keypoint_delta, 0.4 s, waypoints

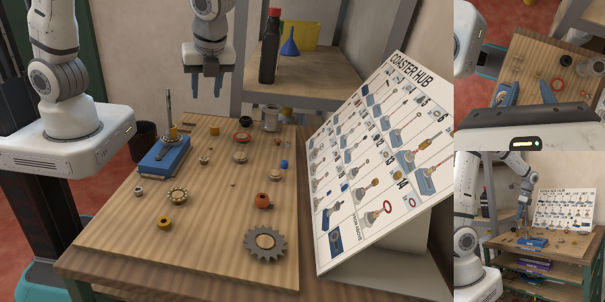R -43 235 656, -8 94 35, 98 0 22, 43. Camera 1241, 2 52 85, 100 -4 0

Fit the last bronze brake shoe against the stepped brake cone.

R503576524534502520535502469
